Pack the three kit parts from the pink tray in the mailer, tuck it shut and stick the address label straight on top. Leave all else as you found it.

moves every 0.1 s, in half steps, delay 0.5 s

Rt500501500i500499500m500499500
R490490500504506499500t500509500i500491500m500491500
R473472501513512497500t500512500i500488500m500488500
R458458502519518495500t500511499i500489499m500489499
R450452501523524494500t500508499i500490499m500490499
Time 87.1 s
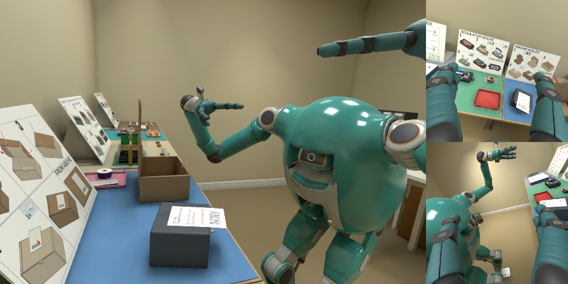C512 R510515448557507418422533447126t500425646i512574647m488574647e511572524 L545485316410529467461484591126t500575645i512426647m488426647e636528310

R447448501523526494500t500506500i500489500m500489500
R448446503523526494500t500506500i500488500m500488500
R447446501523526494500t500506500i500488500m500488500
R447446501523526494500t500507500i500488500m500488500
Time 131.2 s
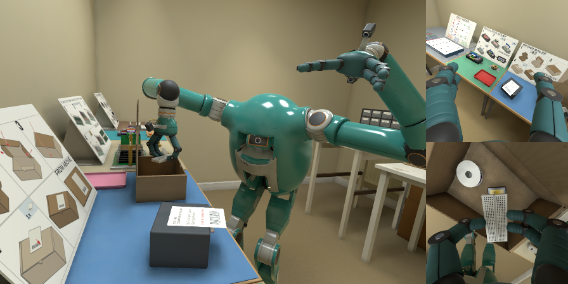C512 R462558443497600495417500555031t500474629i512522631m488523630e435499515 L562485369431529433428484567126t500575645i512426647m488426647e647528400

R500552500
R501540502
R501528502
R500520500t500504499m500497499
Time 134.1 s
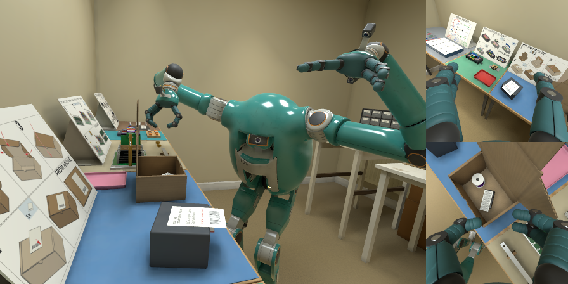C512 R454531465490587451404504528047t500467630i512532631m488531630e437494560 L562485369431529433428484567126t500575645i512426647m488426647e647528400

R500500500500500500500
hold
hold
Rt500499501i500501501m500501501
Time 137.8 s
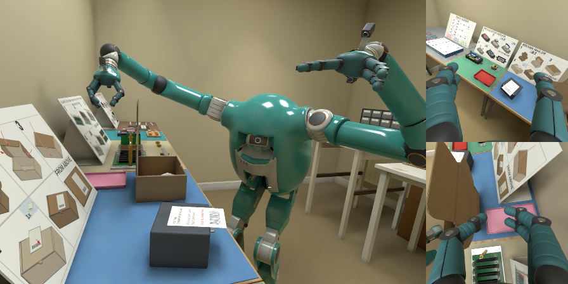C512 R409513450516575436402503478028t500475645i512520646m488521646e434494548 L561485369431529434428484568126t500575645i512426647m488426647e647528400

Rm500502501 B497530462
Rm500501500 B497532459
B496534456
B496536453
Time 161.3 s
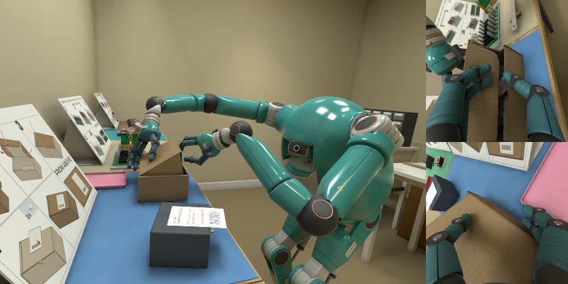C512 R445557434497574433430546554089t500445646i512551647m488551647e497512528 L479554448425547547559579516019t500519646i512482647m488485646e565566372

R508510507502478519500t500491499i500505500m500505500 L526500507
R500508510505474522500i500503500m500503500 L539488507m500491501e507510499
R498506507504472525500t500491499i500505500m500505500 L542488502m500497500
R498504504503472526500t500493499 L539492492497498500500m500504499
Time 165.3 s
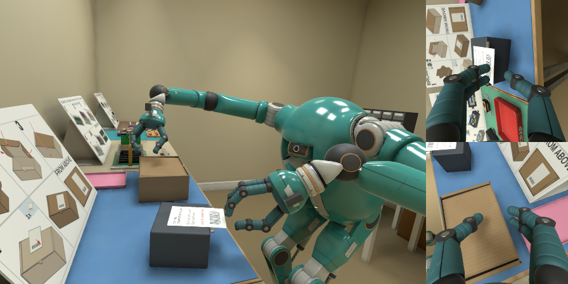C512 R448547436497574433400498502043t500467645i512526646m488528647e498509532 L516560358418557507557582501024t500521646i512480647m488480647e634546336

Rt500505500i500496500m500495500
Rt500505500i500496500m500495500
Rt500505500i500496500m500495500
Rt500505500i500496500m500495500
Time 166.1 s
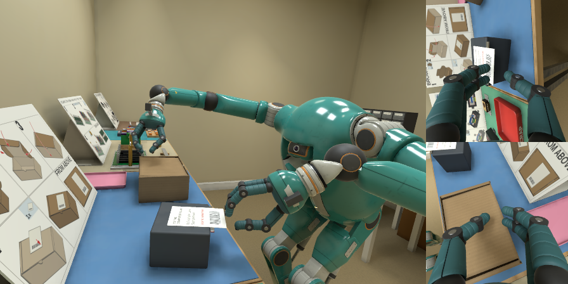C512 R448547436497574433400498502019t500480645i512516646m488515647e498509532 L516560358418557507557582501024t500521646i512480647m488480647e634546336

Rt500505500i500496500m500495500 L471500502t500494500i500505500m500505500
Rt500505500i500496500 L484500500t500494500i500505500m500505500
Rt500505500i500496500 Lt500494500i500505500m500505500
Rt500502499i500499500m500498499 L500500500t500494500i500505500m500505500
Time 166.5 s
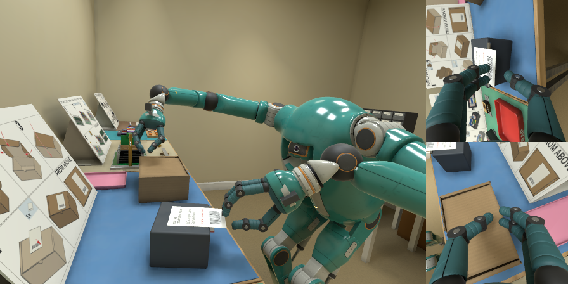C512 R448547436497574433400498502007t500486645i512511646m488510647e498509532 L514561359418557507557582501024t500521646i512480647m488480647e632546336

Rt500506497i500496498m500495497 Lt500494500i500506500m500505500
Rt500510495i500492497m500492496 Lt500495500i500506500m500505500
Rt500511495i500492496m500491496 Lt500498499i500501499m500501499
Rt500503499i500498499m500497499 Lt500496497i500503498m500503498
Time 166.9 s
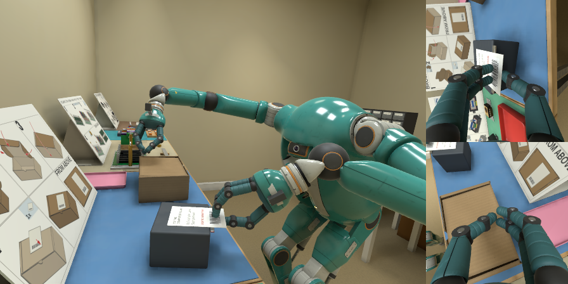C512 R448547436497574433400498502000t500492645i512507646m488504647e498509532 L509561359418557507557582501009t500513646i512487647m488486647e626547335

Rt500500501i500501500m500499500 Lt500493496i500505497m500505497
R500500503502504499500t500500501 L497494500t500491496i500507497m500508497
R497496515499512493500t500501499 L494472499
R493494526496520488500t500501499i500499500 L492448499t500493497
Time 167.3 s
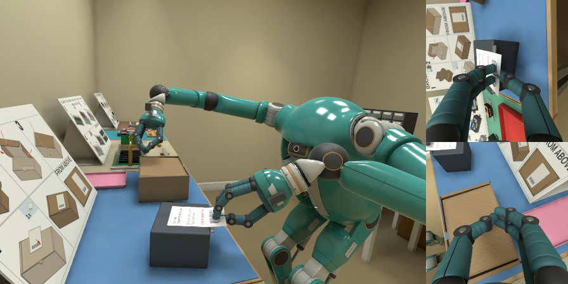C512 R448547436497574433400498502000t500495644i512504645m488503646e498509532 L509561359418557507557582501001t500508646i512491647m488490647e626547335

R492494532494526487500 L487432500i500507497m500506498
R493494533496528485500 L484424500e464466493
R492494532496528485500 L481422502
R492494532496528485500 L476426509
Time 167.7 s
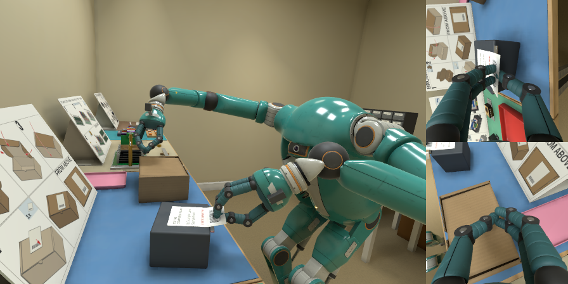C512 R448547436496574433400499504000t500495645i512505646m488503646e498509532 L508559359418557507557582501000t500506645i512491646m488491646e626547335

R492494532498528484500 L472442525500498500500
R492494532496528485500e510484525 L469460545500496500500
R492494532496526485500e511484527 L464480570500494500500
R492494532496526485500e511488527 L460492588500492500500
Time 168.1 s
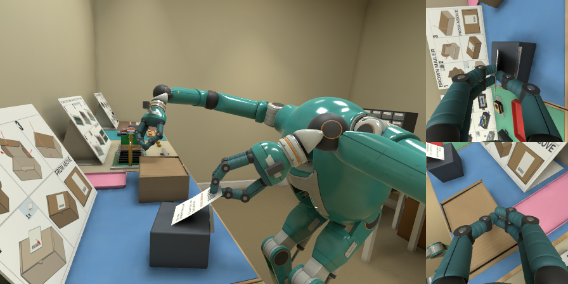C512 R446545443491573432403510523000t500494645i512504646m488503646e499508539 L505545359418557507557582501000t500505645i512492646m488492646e620540334

R492494529496524485500e510490523 L458498598500492500500e398514533
R493498523497520490500 L459504599500492500500e393518542
R497498512498510494500 L459506599500492500500e395514551
L458502598498492501500e400504557
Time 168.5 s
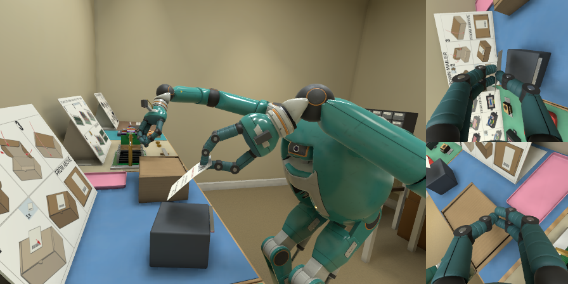C512 R444544450485572432412521543000t500494645i512504646m488503646e501505546 L499534366418557506557582503000t500505645i512492646m488492646e609535333

L458502598500492500500e404504566
L459504599500492500500e408502573
L459504599500492500500e414498578
L459506599500492500500e422494582
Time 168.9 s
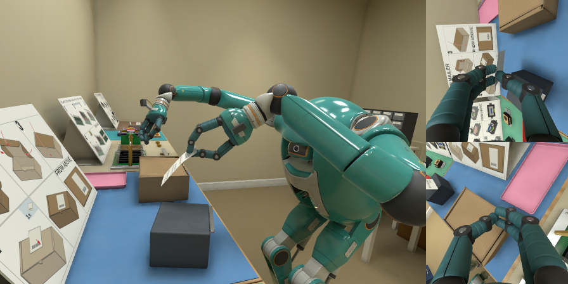C512 R443543456481572433422530555000t500494645i512504646m488503646e503503551 L491534385418558501558582506000t500505645i512492646m488492646e587538340

L459504599500492500500e431482583
L459504599500492500500e440458576
L459504596500492500500e448442572
L463504588501492502500e457442568
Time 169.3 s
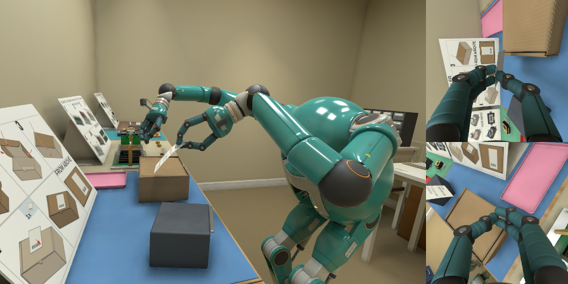C512 R443543456481572433422531555000t500494645i512504646m488503646e504503551 L481534409418557495557582509000t500505645i512492646m488492646e566538354

L472504568e469458558
L481502543500498500500
L490500523
hold
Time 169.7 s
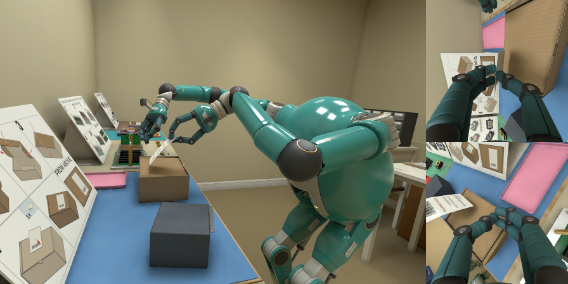C512 R443543456481572433422531555000t500494645i512504646m488503646e504503551 L473535428419558490556582513000t500505645i512492646m488492646e550533372

L500500500500500500500
hold
hold
L495512497501498502500
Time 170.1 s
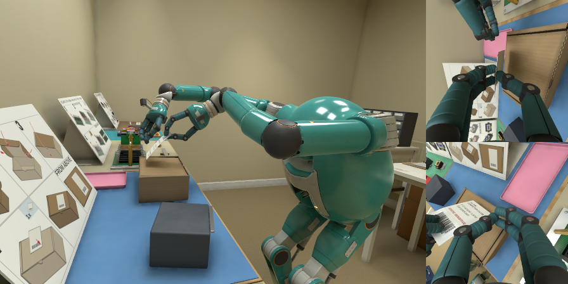C512 R443543456481572433422531555000t500494645i512504646m488503646e504503551 L466536443419557487555582515000t500505645i512492646m488492646e543524385

R500502497 L492524493503496500500
R508506481 L495532494503496500500
R515512465 L499532496t500495498i500507497m500506497
R521516455 L507532499
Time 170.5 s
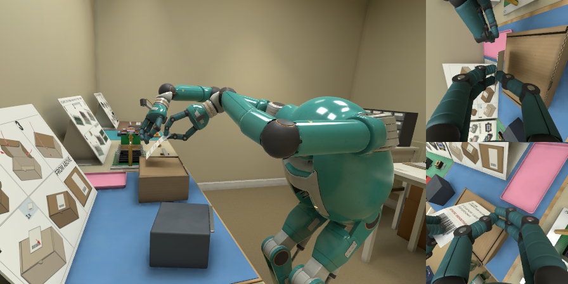C512 R443543456481572433422531555000t500494645i512504646m488503646e504503551 L466536444419557486555582515000t500505645i512492646m488492646e542524386

R524518450500498500500 L517534505e504508492
R524518450 L522538508e502500493
R522520454 L522538505e504504492
R515524468 L519536505
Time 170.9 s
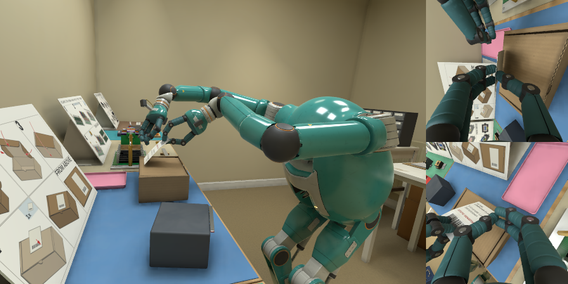C512 R444544454481572433422531555000t500494645i512504646m488503646e503503550 L465541443419557485555582518000t500505645i512492646m488492646e543526386

R508528481 L514532504
R501532494 L508522504
R494532499
R487530503
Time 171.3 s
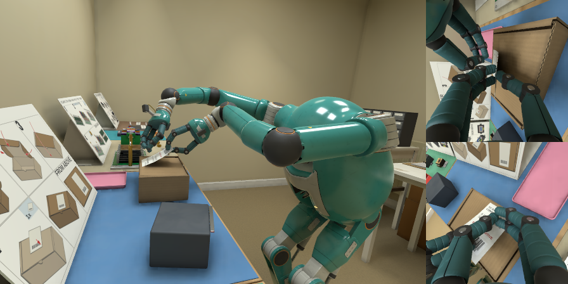C512 R449548443481572433422531555000t500494645i512504646m488503646e501503545 L468549443419557485554582518000t500505645i512492646m488492646e544529384

R487526503
R491524502
hold
R496520501i500499500m500506503
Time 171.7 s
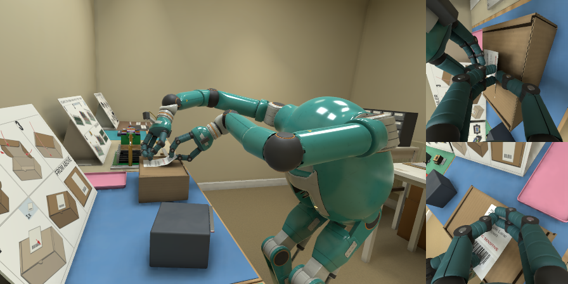C512 R450554439481572433422531555000t500494645i512504646m488503646e500505542 L471554444419557485554582518000t500505645i512492646m488492646e544531383

Rt500503499
Lt500496498i500505498m500504498
L501500502t500499499i500502499m500501499
Rt500503499 Lt500501500i500499500m500499500
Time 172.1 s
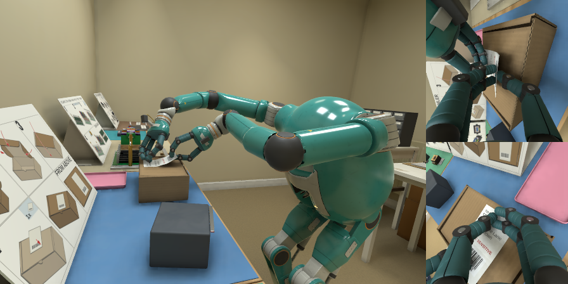C512 R448556440481571432422531554000t500492645i512504646m488496642e500508541 L471554444419557485554582518000t500506645i512492646m488492646e544531383

Rt500502499m500508504 L503500500t500502500i500498500m500498500
Lt500503500i500496500m500496500
L503500500t500504499i500495500m500495500
L504498502t500508499i500495500
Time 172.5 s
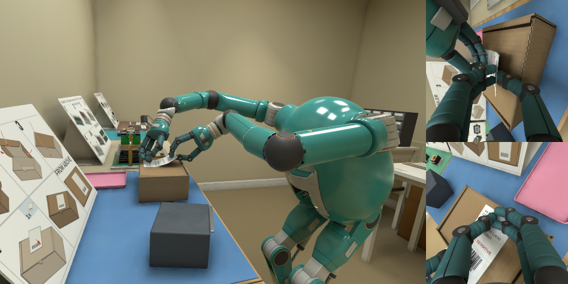C512 R448556440481571432422531554000t500492645i512503646m488496642e500508541 L471554444419557485554582518000t500506645i512492646m488492646e544531383

Rt500502499m500509504 Lt500507499
L505498503t500506499m500498501
L507498502502500499500
Rt500502499 L508498504t500501499e499486498
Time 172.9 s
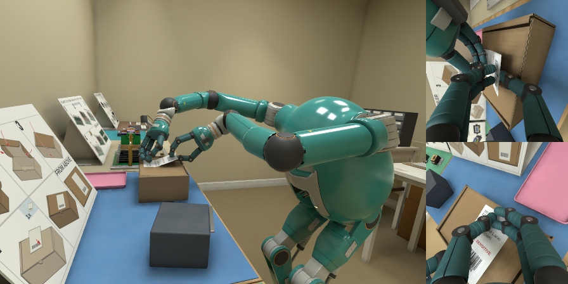C512 R448556440481571432422531554000t500491645i512503646m488495642e500508541 L471554444419557485554582518004t500510646i512490646m488489646e544532383

Rt500501499m500510505 Le498478497
Lt500499499
L507500502
L507500502t500498499
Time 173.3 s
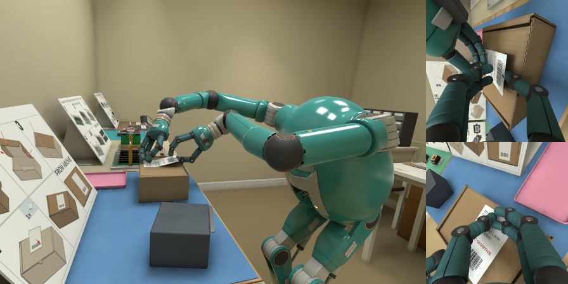C512 R448556440481571432422531554000t500491645i512503646m488495641e500508541 L471554444419557485554582518016t500519646i512486646m488486646e544531383

Rm500511505
L505500503t500498499
Rt500501500 Lt500498500
L505498503
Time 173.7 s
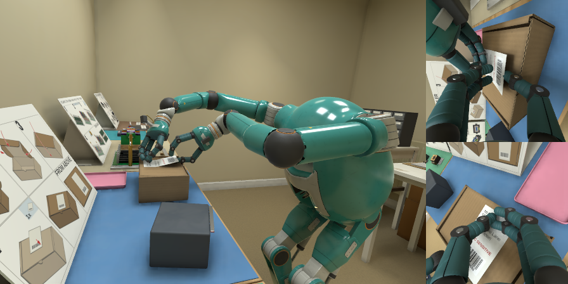C512 R448556440481571432422531554000t500490645i512503646m488495641e500508541 L472554444419557485554582518017t500519645i512485646m488485647e544529383

Rm500511505 L504498502t500498500
Rt500500499
Lt500499499
Rm500511505
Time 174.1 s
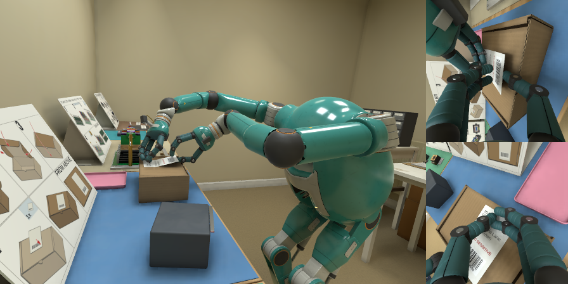C512 R448556440481571432422531554000t500491645i512503646m488496641e500508541 L472554444419557485554582518015t500517645i512485646m488485647e544529383

hold
hold
Lt500501500
Rt500500501 L499502498
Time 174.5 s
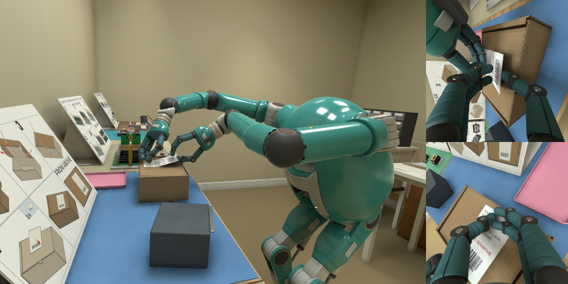C512 R448556440481571432422531554000t500490644i512503646m488496640e500508541 L473554445419557485554582518013t500516646i512485646m488485647e544529383

Rm500512506 L500502500t500501501
hold
Rt500499500 L500502500
hold
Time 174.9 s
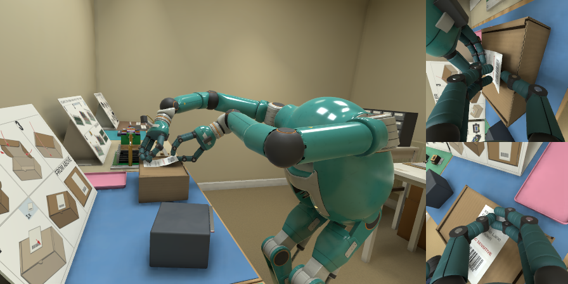C512 R448556440481571432422531554000t500490644i512503646m488496640e500508541 L473554445419557486555582518013t500515645i512485646m488485647e544529383

hold
hold
hold
hold
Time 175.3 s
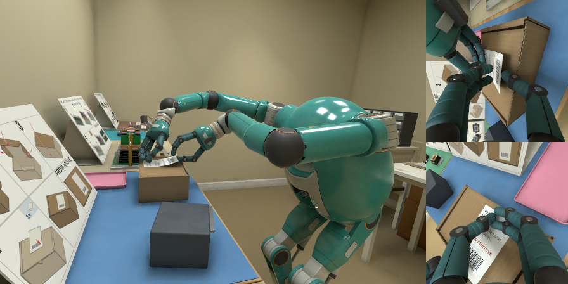C512 R448556440481571432422531554000t500490644i512503646m488496640e500508541 L474554445419557486555582518014t500516646i512485646m488485647e544529383

hold
L497502500
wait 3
R493512498 L521500507e500492497
R491508495 L544496511t500504500i500495501m500496500e499478498
R496506495 L551492506t500512500i500487501m500488500e499466496
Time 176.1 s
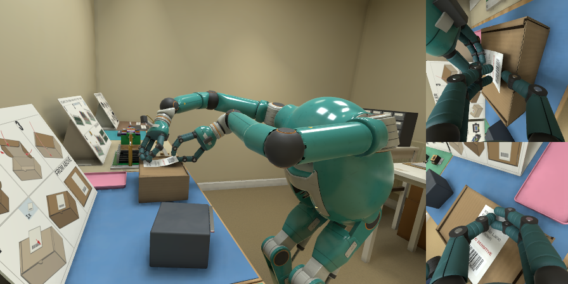C512 R448556440481571432422531554000t500489644i512503646m488496640e500508541 L474554445419557486555582518014t500516646i512485646m488485647e544529383

R506508498m500512505 L546488497t500520500i500480500m500480500e503460488
R517508502 L543476474t500525500i500476500m500475500e512464473
R528510506 L541464452t500526500i500473500m500473500
R543512512t500505498i500497498m500503502 L537456435504500499500t500519499
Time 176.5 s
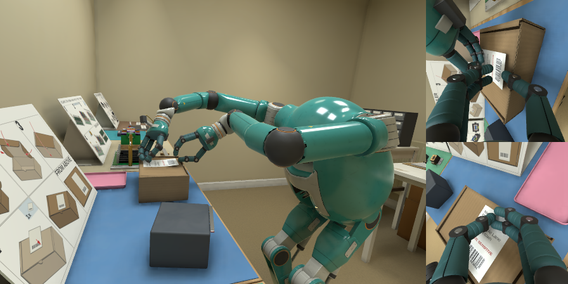C512 R447556439481571433422531555000t500489644i512503646m488496640e500508540 L477554446419557486554582518014t500516646i512485646m488485647e544528383

R554514516t500511496i500493497m500497500e514478530 L534452424509500498500m500489499
R561514518t500512496i500493497m500496500 L525454416518502496500
R563514519t500507497i500496498m500499501 L514456412525502496500t500501500
R562516520t500499501i500502501m500504503 L506460408532502495500e593508408
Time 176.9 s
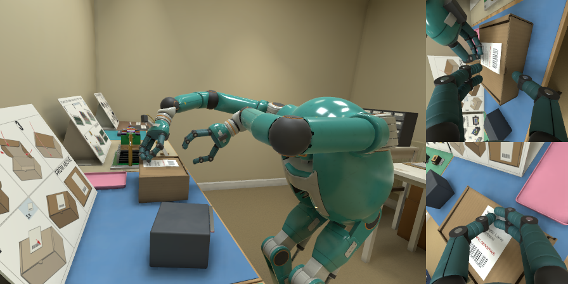C512 R448556439481571432422531554000t500489644i512503646m488501642e500507541 L486551444419557485554582518052t500536646i512467647m488467647e545521379

R554514516m500505503 L501462408533502494500e599512416
R545512508 L499464406535502495500
R537512499 L499464409535502495500
R526512487m500504502 L499470422530502496500
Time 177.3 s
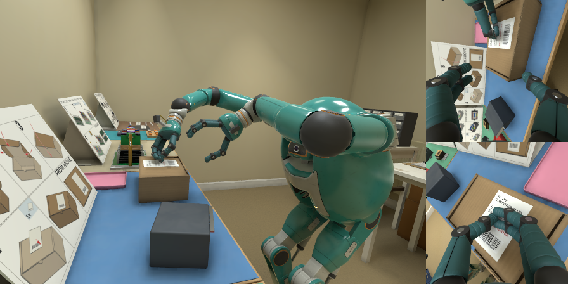C512 R460556442480571432422530555000t500494643i512501645m488500642e502503547 L494540426420559492556579526089t500554645i512448647m488448647e556516362

R517512476m500503502 L498474440522502498500
R510512474 L498486466512502498500
R503512478
R488510484
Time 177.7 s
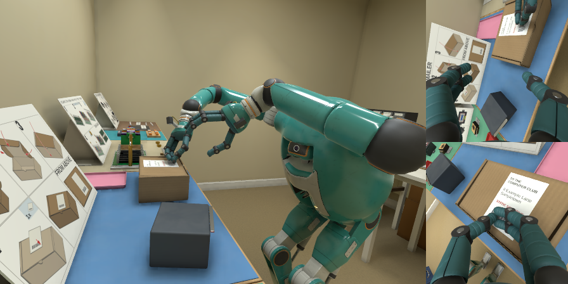C512 R470556444480571433422530555000t500492644i512503646m488501643e505500552 L495531406422562509559568543090t500554645i512448647m488447646e577516343

R469510486
R450510486
R438510483
R432508482e487518464
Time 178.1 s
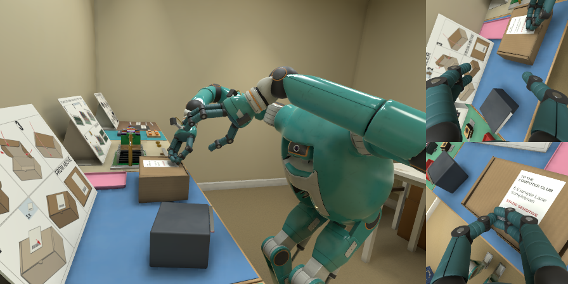C512 R473557440481572433422530555000t500492644i512503646m488500643e504499549 L495527396423562519561560551090t500554645i512448647m488447646e591515337

R432508482
R440508486m500507504
R453510489
R467510493
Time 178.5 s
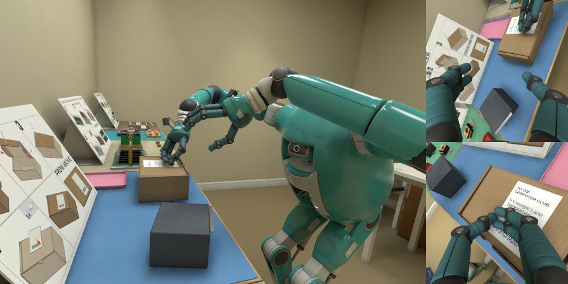C512 R466557436481572433422531554000t500491645i512503646m488498642e502501545 L495527396423562519561560551090t500554645i512448647m488447646e591515337

R478510497
R482510512
R484510528
R482510545
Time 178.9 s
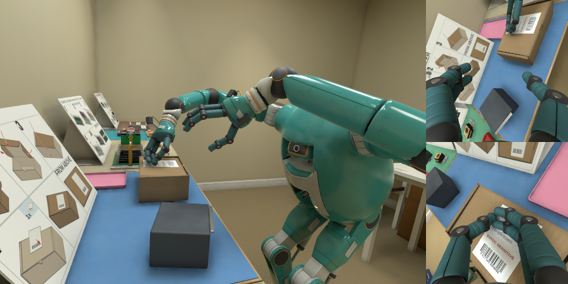C512 R453556433482572433422531554000t500491645i512503646m488498642e499505538 L495527396423562519561560551090t500554645i512448647m488447646e591515337

R483510552
R486510550
R490510542
R501510527
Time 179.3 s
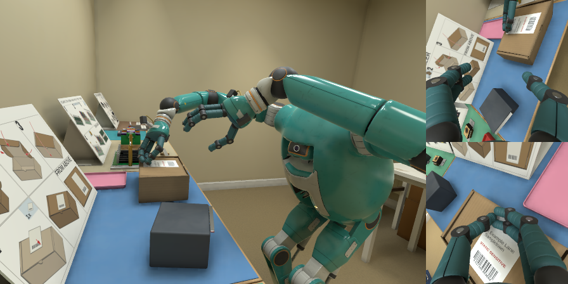C512 R449556433481571432422531554000t500491645i512503646m488498642e499507535 L495527396423562519561560551090t500554645i512448647m488447646e591515337

R510510515
R524512511
R538512516e510484525 Le500498500
R553512519
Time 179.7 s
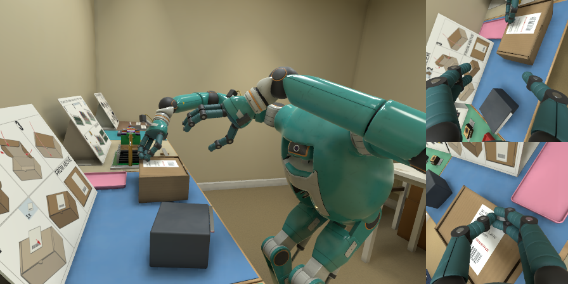C512 R446556442481571432422531554000t500491645i512503646m488498642e500508542 L495527396423562519561560551090t500554645i512448647m488447646e591515337

R562514520
R566514519
R565514520
R555514518
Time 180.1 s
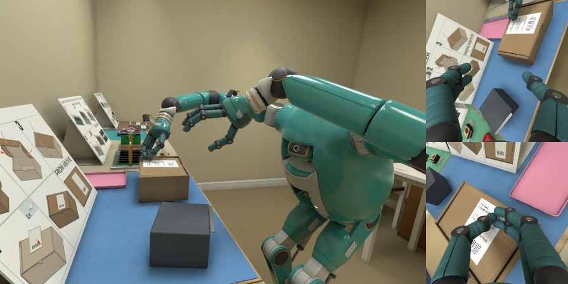C512 R449556446481571432422531555000t500491645i512503646m488500643e501508546 L495527396423562519561560551090t500554645i512448647m488447646e591515337

R542512515
R530512509
R518508506
R512490508
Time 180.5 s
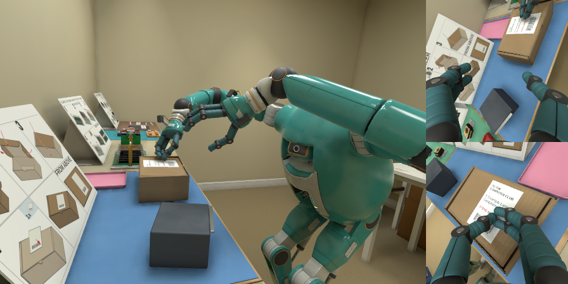C512 R460556449480571432422530555000t500491645i512503646m488500643e505504554 L495527396423562519561560551090t500554645i512448647m488447646e591515337

R506468513502500499500i500501500
R499446521500502503500t500490502i500512502m500514504e518474519
R496442534501504507500t500468503i500532503m500535504
R490444549501506514500t500457501i500544501m500546501
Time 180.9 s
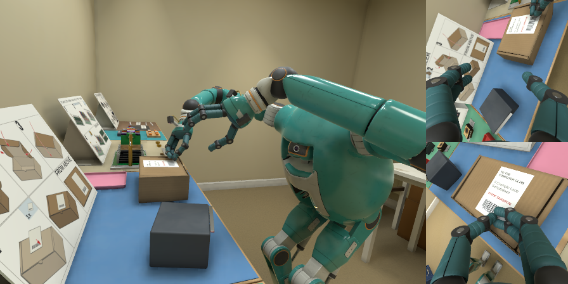C512 R469557452480571433422530555000t500491645i512503646m488500643e507502559 L495527396423562519561560551090t500554645i512448647m488447646e591515337

R483450562503510520500i500533500
R478450571503512523500t500480497i500523497m500521497
R479450576504512525500t500492498i500511498
R477448574504512525500
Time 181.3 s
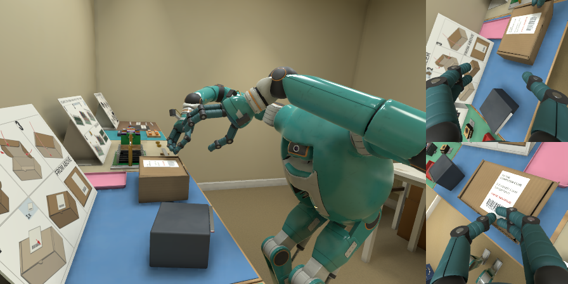C512 R470549455479571433422529556006t500486646i512509647m488510647e510499562 L494527396423562519561560551090t500554645i512448647m488447646e591515337

R479450570503512523500t500499500
R482460561503510520500t500501500
R486470547502508516500
R491484525
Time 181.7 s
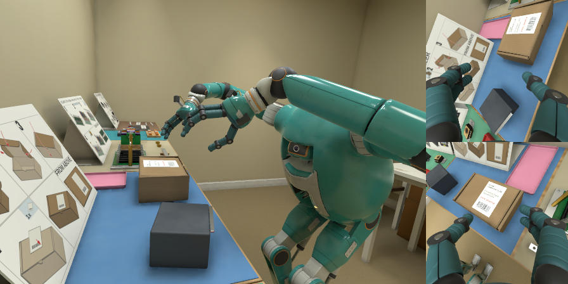C512 R466537470463568437423516562086t500447646i512549647m488551647e518495572 L494527396423562519561560551090t500554645i512448647m488447646e591515337

R498494507
hold
hold
hold
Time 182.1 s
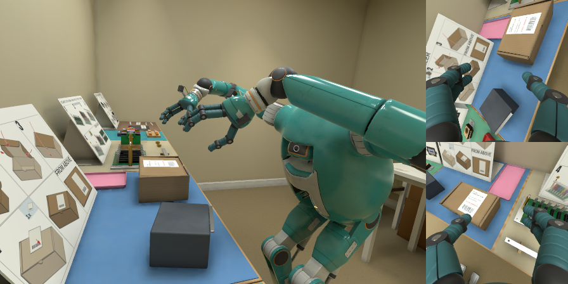C512 R461527484448563442427502568090t500446645i512552647m488553646e528495582 L495527396423562519561560551090t500554645i512448647m488447646e591515337

hold
R500502500 L501500502
hold
R500502500
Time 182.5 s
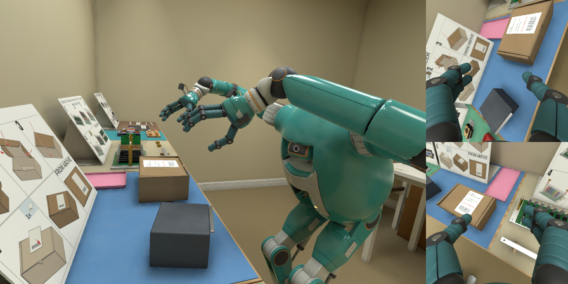C512 R461526486446562443428500569090t500446645i512552647m488553646e530495584 L494527396423562519561560551090t500554645i512448647m488447646e591515337

hold
hold
hold
hold
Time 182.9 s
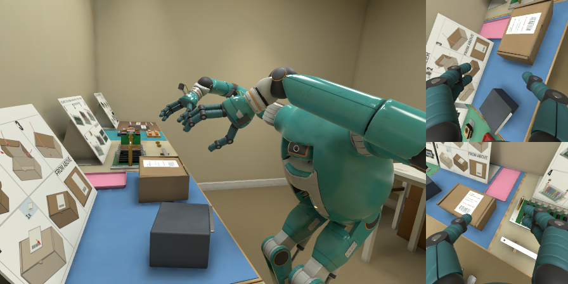C512 R461526486446562443428501569090t500446645i512552647m488553646e530495584 L495527396423562519561560551090t500554645i512448647m488447646e591515337

hold
hold
hold
hold
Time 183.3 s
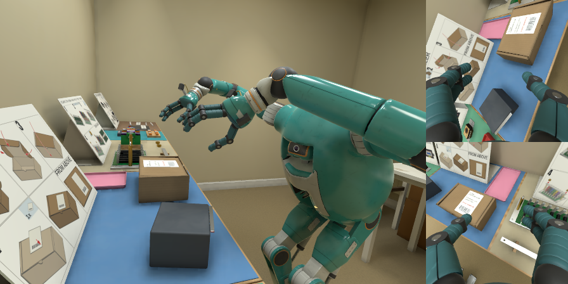C512 R461526486446562443428501569090t500446645i512552647m488553646e530495584 L495527396423562519561560551090t500554645i512448647m488447646e591515337

done
